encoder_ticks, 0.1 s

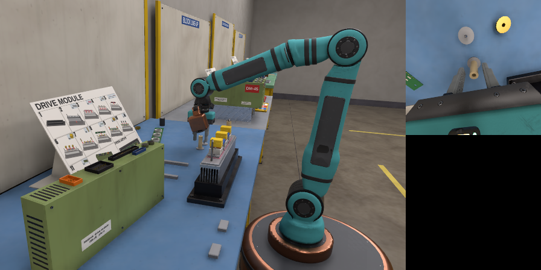R joints 12 -10 124 0 66 -96, 517 -95 49, 0 0 -100, -100 9 0, 40. Camera 297 1130 433, 16 -95 -28, -98 -18 4
2181,1936,3455,2045,2798,954,40

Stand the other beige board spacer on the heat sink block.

2180,1936,3455,2045,2799,954,0
